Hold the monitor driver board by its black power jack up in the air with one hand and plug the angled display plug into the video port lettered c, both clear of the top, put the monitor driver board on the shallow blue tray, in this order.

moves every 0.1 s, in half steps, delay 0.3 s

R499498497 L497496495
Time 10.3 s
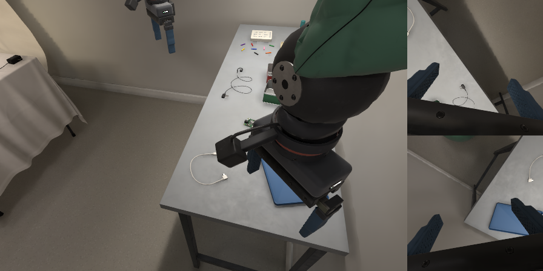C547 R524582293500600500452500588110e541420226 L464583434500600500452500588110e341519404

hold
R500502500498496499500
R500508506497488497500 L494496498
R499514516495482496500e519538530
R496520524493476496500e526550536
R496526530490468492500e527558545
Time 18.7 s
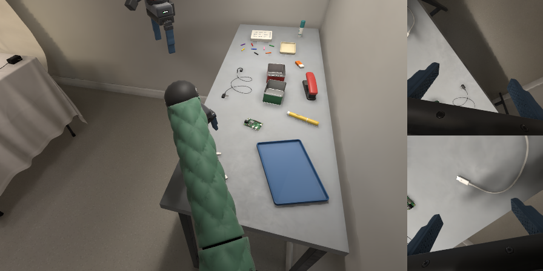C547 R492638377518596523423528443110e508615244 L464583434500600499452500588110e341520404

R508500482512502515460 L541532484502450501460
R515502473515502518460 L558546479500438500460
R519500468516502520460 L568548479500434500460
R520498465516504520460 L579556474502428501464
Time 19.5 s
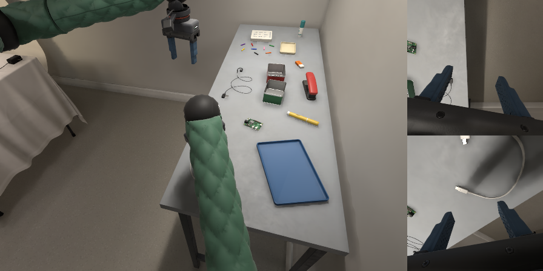C547 R497639370501593536417521448064e509624229 L481597430500600499410500543066e359555403

R524504462516502520500 L589572473500430500500
R522506465516504520500 L587576473503430499500
R522512465516504520500 L587580473503428499500
R517516468518502521500 L585580474503428499500
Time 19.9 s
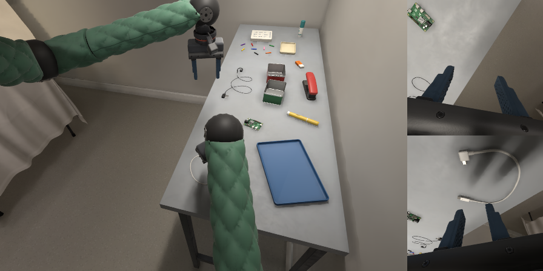C547 R502639362488588547413514452034e508630216 L500611424500600499400500492066e378576398

R518520472516502520500 L580584476502432501500e593564451
R516526478513502517500 L571584478500442500500e581552454
R511528485511502512500 L561580483501454498500
R508526488506502508500 L547570486503470499500
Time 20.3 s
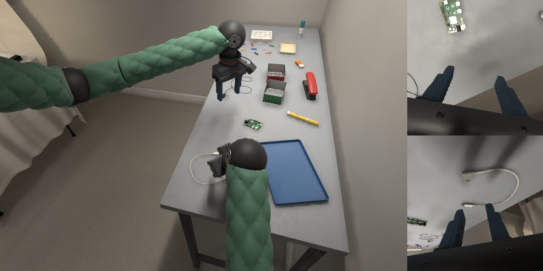C547 R507642355477578558411506456034e505635203 L519629419500600500418500443066e398593389

R503520492 L531550489503486499500
R502512494502500501500 L516528495
R499504496 L505512497
hold
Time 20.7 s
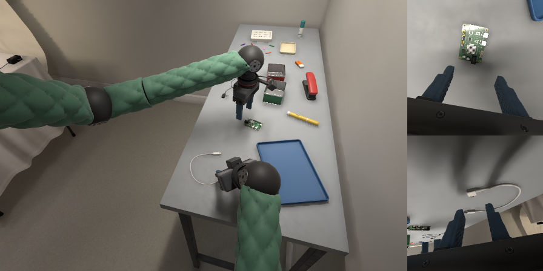C547 R509648352470571563410500457034e502637196 L533646415500600499442499418066e412603380

hold
hold
L499496497500498500500
hold
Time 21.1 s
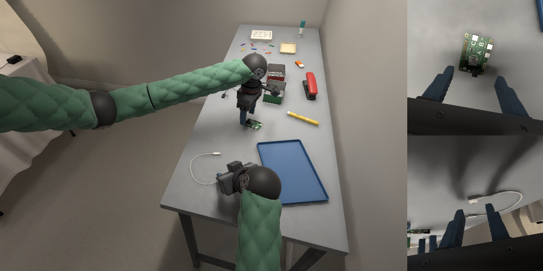C547 R510650351470571564410500457034e501638195 L536650414500600500444500417066e414604378

R500496500
hold
hold
hold
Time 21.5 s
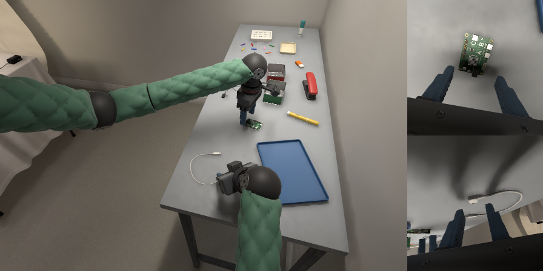C547 R510650351470571564410500457034e502638195 L536650414500600500445500417066e414604378

R496500501500500500488 L499500497500500500460
R492502504 L499504497501500498460
R494502504 L499504497499500497460
R496502501 L499502497498500499476
R498502499 L499502497
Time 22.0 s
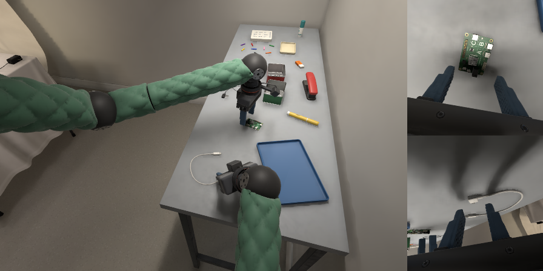C547 R509651352470571564410500457034e502638195 L536651414500600500445500417054e414604378

R499504497 L501502498
R499506497 L499504497
R499508497 L499506497
L499504497
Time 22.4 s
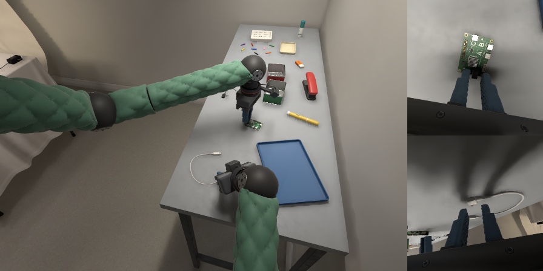C547 R509652353470571564410500457022e501638196 L535652414501600499444499417019e414605378

R499500497 L499500497
hold
R499498497500500500478 L499496497502500501481
hold
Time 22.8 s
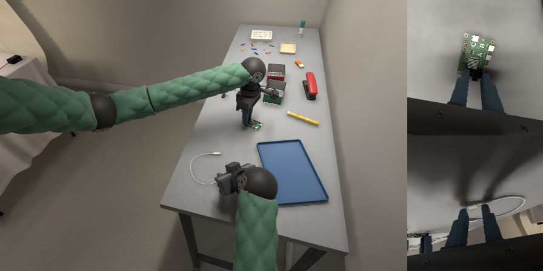C547 R509653353470571564410500457022e501638196 L536654414501600499445499417019e414605377

hold
hold
hold
hold
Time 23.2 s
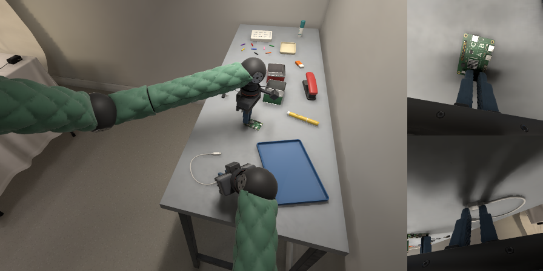C547 R509654353470571564410500457014e501638196 L535654414500600499444500417008e414605377

hold
hold
L499494496
L497494495
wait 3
R501484498e498498512 L501484492
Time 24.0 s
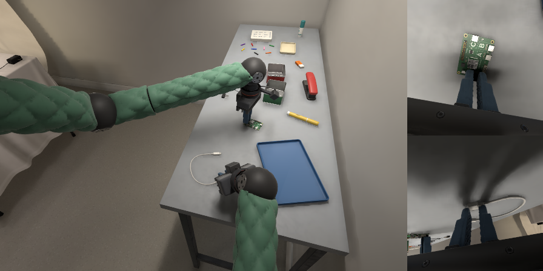C547 R509654353470571564410500457014e501638196 L535654414500600500444500417008e414605377

R501470498 L501470485498504499500
R501452498498500493500 L502454475497512501500
R505438497496500482500 L504442463494522504500
R508434494492500468500 L505438455490536509500e530474518
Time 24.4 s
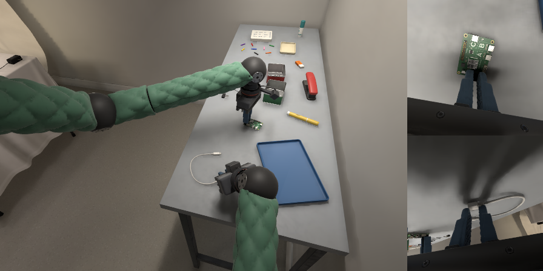C547 R509652353470571564410500457014e500638196 L535652413500600499444500417008e414605377

R511440493488500454500 L505436449487548513500e533464526
R513450494485498444500 L505442447487556513500e534442543
R515456494483498437500 L505446442485562514500e533420558
R515462492484498435500 L502450444484564516500e539406560
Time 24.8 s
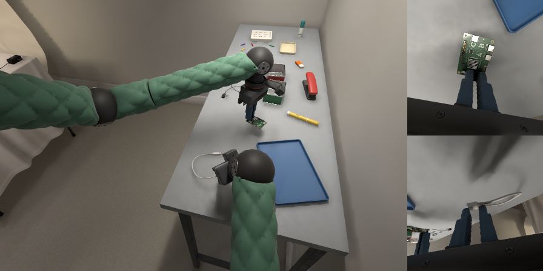C547 R510640352483578561411513457014e505636199 L536641406496600495429493430008e416602380

R514464490484498435500 L503454442484564516500e543406553
R514466490483498433500 L503458440484564516500e550408544
R515468492482498435500 L503462442482562515500e556414536
R515470494484498435500 L505464442482562515500e560412529
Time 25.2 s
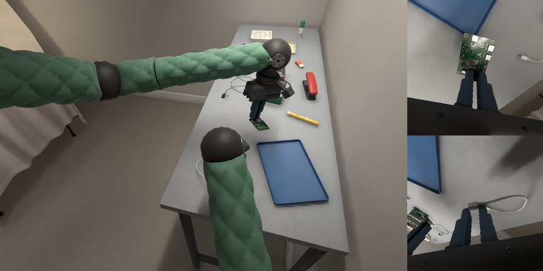C547 R513632352519584551425546452014e516629205 L537631394481598490407479470008e421587391

R513472494484498435500 L504466444485564514500e564412522
R513472494484500435500 L503468448485562514500e566414516
R512472496482500435500 L504468451484562516500e571414509
R512476496482498435500 L504470457484562516500e573416503
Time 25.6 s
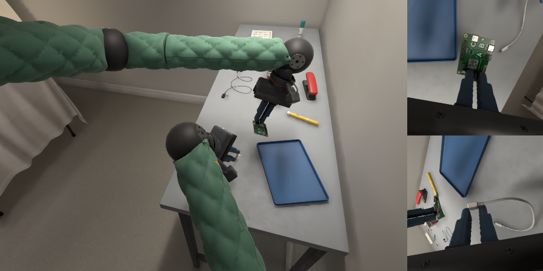C547 R517626350557571542455569444014e526621212 L538624382466594492407468517008e430568400

R511476498484498435500 L503470461485560514500e572414499
R513478498484498435500e527456539 L503474467487552513500e563422496
R513474500484498435500e506480525 L502478475490542509500e555432493
R510476501484498435500e483512507 L501486484494526506500e541454493
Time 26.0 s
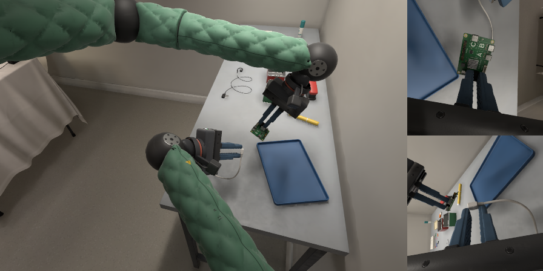C547 R520621350584541535491575434014e535611221 L539619373454589500429463560008e442549403

R507478504484498435500e472528495 L499490491497514503500e528476493
R510478508484498435500e471530486 Le517492493
R512480508486498442500e476528483 L499496497
R513486511489498452500e494510494 L501498498500500500500
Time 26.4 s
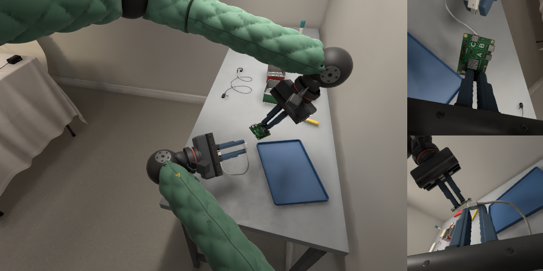C547 R522617351594507534521565427014e537607226 L540616369450586507449463578008e451534403

R515490511492498468500
R517494512496500482500 L499496496
R512498508498500493500
R507498504
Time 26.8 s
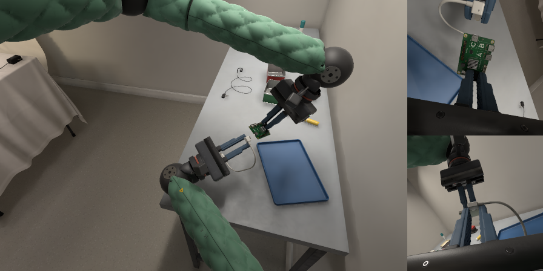C547 R525613353588469536546540421014e534611223 L540615368449586508451464579008e452532403

R504498501
L499496497
hold
hold
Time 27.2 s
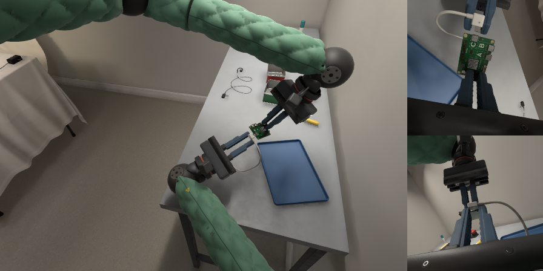C547 R528613355586465537548536420014e535609224 L540615368449586508451464579008e452532403

hold
hold
hold
hold
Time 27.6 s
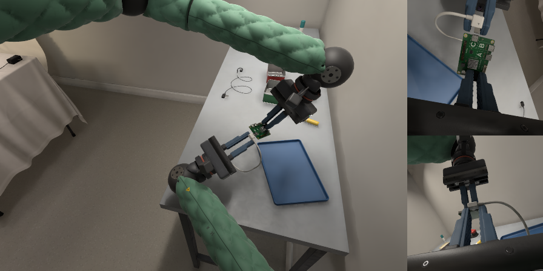C547 R528614356586465537548536420014e535609224 L540615368449586508451464579008e452532403

hold
hold
hold
hold
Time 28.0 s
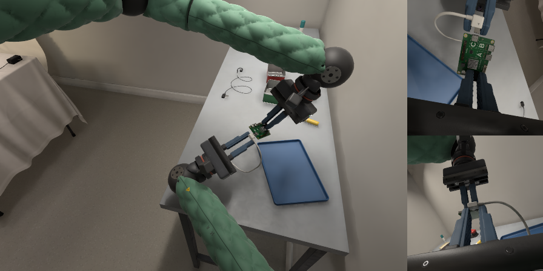C547 R528614356586465537548536420014e535609224 L540615368449586508451464579008e452532403

hold
hold
hold
hold
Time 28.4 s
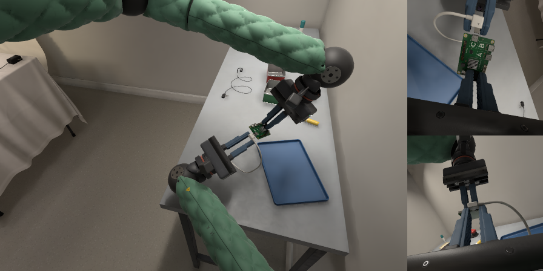C547 R528614356586465537548536420014e535609224 L540615368449586508451464579008e452532403

hold
hold
hold
hold
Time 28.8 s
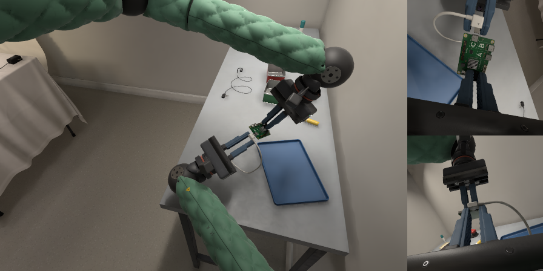C547 R528614356586465537548536420014e535609224 L540615368449586508451464579008e452532403

hold
R501494496499498497500
R501494496499498496500
R503496497499498496500
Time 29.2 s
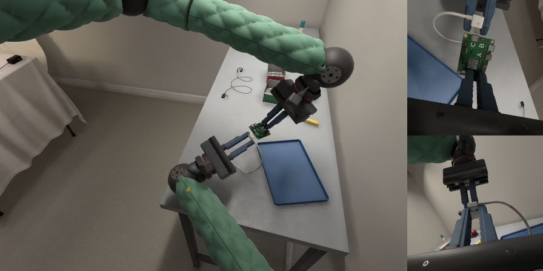C547 R528614356586465537548536420014e535609224 L540615368449586508451464579008e452532403

R503496499499498496500
R504498501
R506500502
R508500503
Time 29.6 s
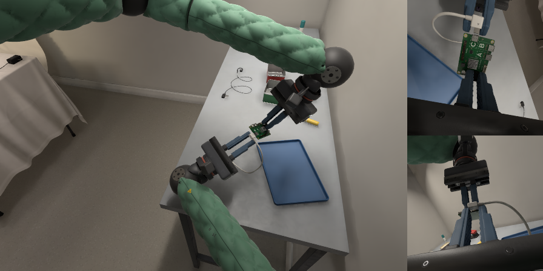C547 R528613355585464538550534421014e537609224 L540615368449586508451464579008e452532403

R509500505
R511502506
R513502506
R514502509
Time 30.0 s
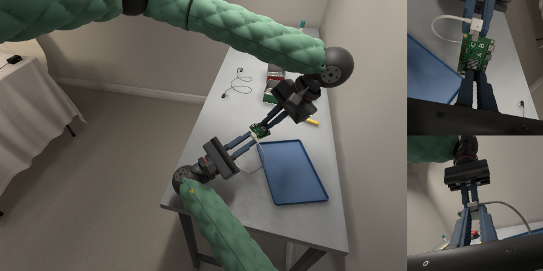C547 R529614356584462538551534421014e537608224 L540615369450586508451464579008e452532403

R514502509
hold
R508498501
R503494497
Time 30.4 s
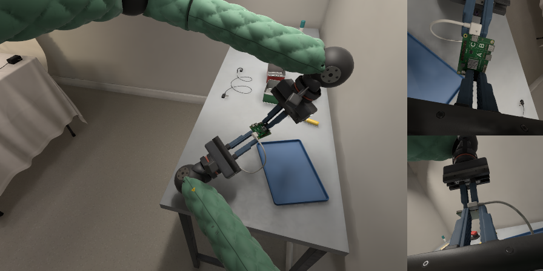C547 R530614358584462538551534421014e536608225 L540616369451586509451463579008e452532403

R498492493
R494492492
R492492491
hold
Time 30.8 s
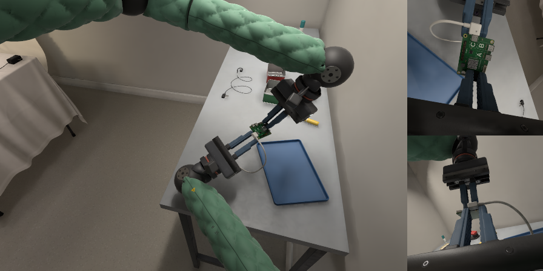C547 R530614357584462538551534421014e536608225 L540615369450586509451464579008e452532403

hold
R499496497
R501496498
hold
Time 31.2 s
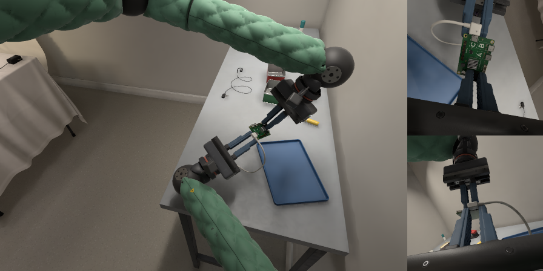C547 R530614356585463539551534421014e537608224 L539615368449586507451464579008e452532403

R499496497
hold
hold
R499496497500500500518
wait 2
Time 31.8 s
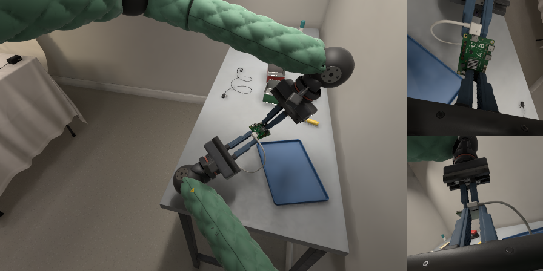C547 R530614357585463538551534421014e537609224 L540615368449586508451464579008e452532403

hold
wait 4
R496498494
R492500493
R480502491e492500510
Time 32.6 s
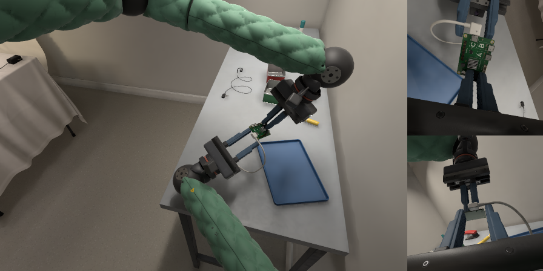C547 R530614357585463539551534421032e537608224 L540615368449586508451464579008e452532403

R468506489
R456502493496500501500 L504500495499506497500
R444498504489500501500 L511506493494516492500
R443484519483498501500 L523514489490528486500
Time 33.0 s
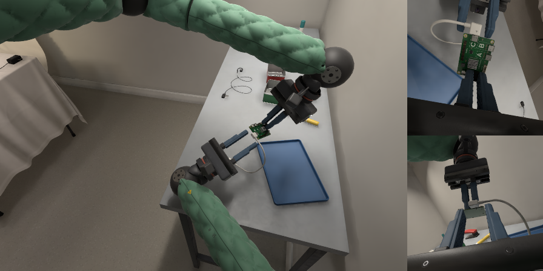C547 R527615356585463539551534421032e536609224 L540615368449586508451464579008e452532403

R449476531478498501500 L537526483486542480500
R464470537478498503500e492486537 L552534477483552475500e516518489
R478474535480498502500 L562542472481558470500e516520489
R490482522485498501500 L567548470479560468500
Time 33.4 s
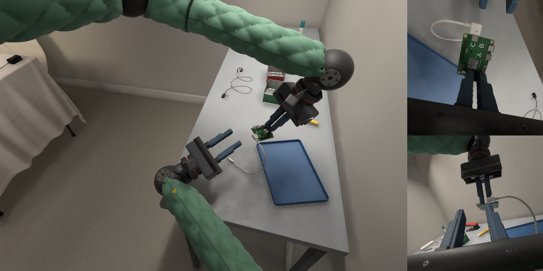C547 R516614358584467542551526418032e532610227 L543618367457590510461471588008e452533403

R495488509 L570560467477562467500
R498494499 L563568469480554472500
L551576473485544476500e515550480
L539578477489532482500e516548478
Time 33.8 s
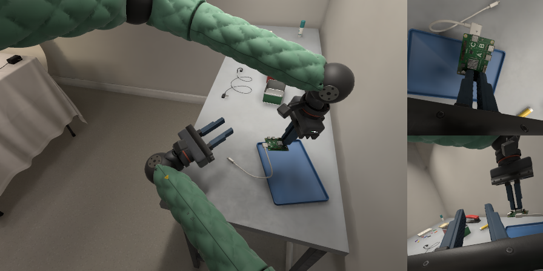C547 R512610365584475547552516416032e531608233 L557629362481598510499490599008e454537401

L527568484494520487500e518546477
R499496497 L513552492496510494500e515538480
L503536497499502497500e513526486
L499520496
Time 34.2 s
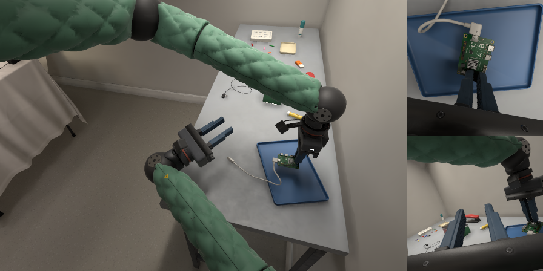C547 R512610365584475547552516416032e531608233 L566643357497600503525498597008e456546398

L499510496
R499496497
L499500497
hold
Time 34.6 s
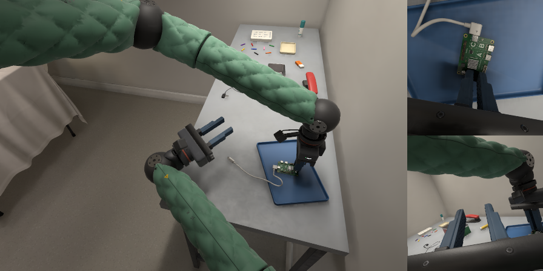C547 R512609365584475547552516416032e531608233 L568653356500600501529499596008e457550396

hold
hold
hold
hold
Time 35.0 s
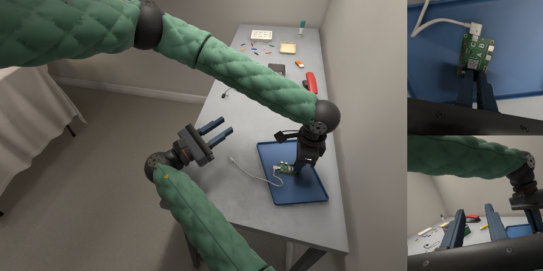C547 R512609365584475547552516416032e531608233 L568653356499600501529499596008e458551395

hold
hold
hold
hold
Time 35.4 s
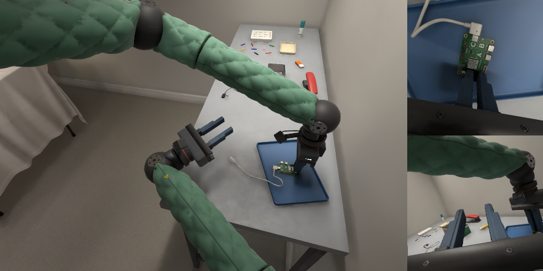C547 R512609365584475547552516416032e531608233 L568653356499600501529499596008e458551395

hold
hold
hold
hold
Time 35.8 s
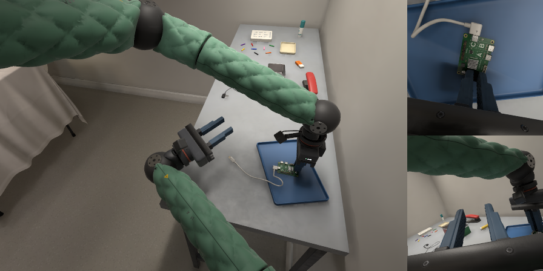C547 R512609365584475547552516416032e531608233 L568653356499600501529499596008e458551395

hold
hold
hold
hold
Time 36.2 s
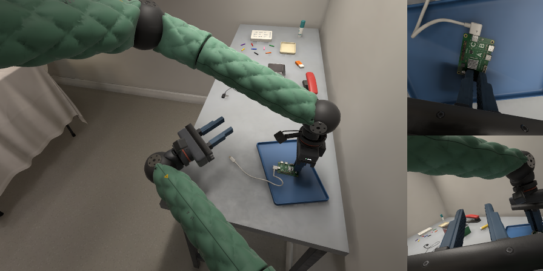C547 R512609365584475547552516416032e531608233 L568653356499600501529499596008e458551395

hold
hold
hold
hold
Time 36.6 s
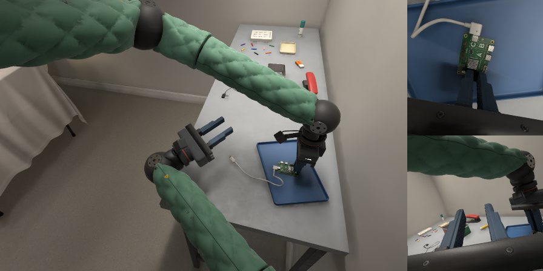C547 R512609365584475547552516416032e531608233 L568653356499600501529499596008e458551395

hold
hold
hold
hold
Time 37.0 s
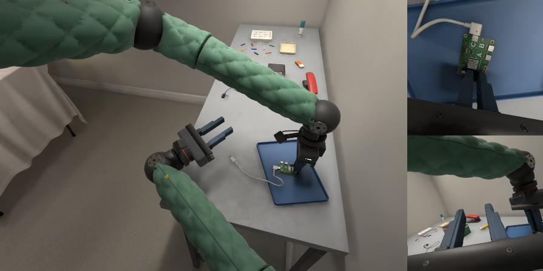C547 R512609365584475547552516416032e531608233 L568653356499600501529499596008e458551395

hold
hold
hold
hold
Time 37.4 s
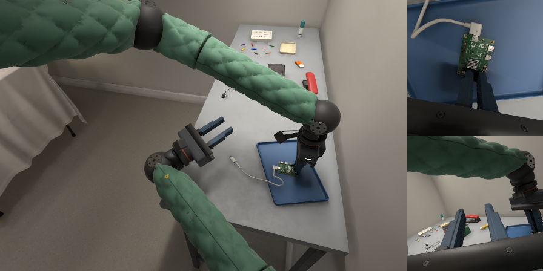C547 R512609365584475547552516416032e531608233 L568653356499600501529499596008e458551395

L499498497500500500510
L499498497500500500508
hold
hold
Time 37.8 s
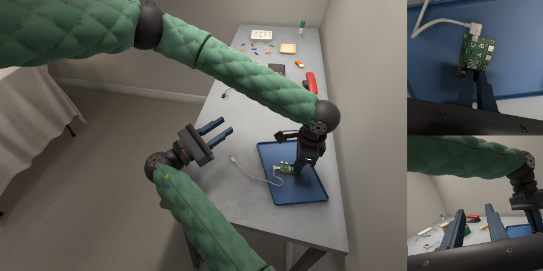C547 R512609365584475547552516416032e531608233 L568653356499600501529499596008e458551395

hold
hold
hold
L499492497
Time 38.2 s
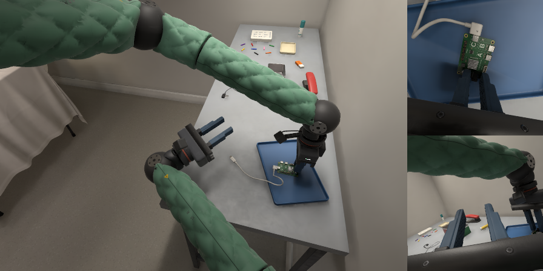C547 R512609365584475547552516416032e531608233 L568653356499600501529499596016e458551395

L498482499500500500540
L487458502500500500540
L470434507500500500536
L447418514
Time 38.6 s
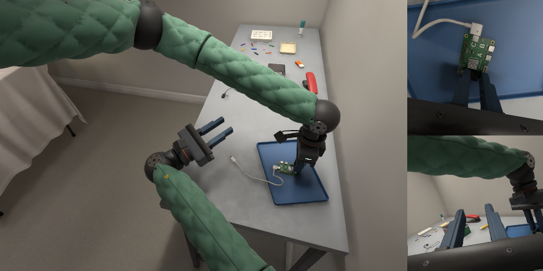C547 R512609365584475547552516416032e531608233 L568652356499600501529499596016e458551395

L423416521e432460540
L416424522e430460538
L426438519e437468529
L447460512
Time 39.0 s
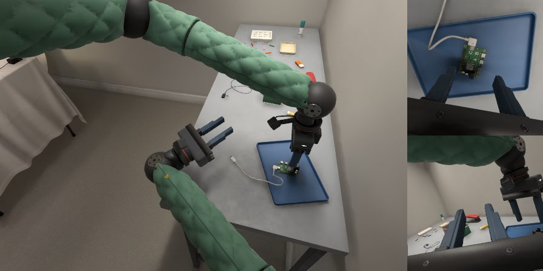C547 R512609365584475547552516416032e531608233 L560639359500600501529499596060e450545401

L475480504
hold
R501498496
hold
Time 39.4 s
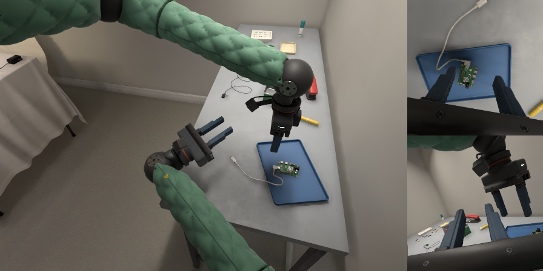C547 R512609365584475547552516416032e531608233 L547628363500600501529499596060e436537408

hold
hold
R497496497
R499496497
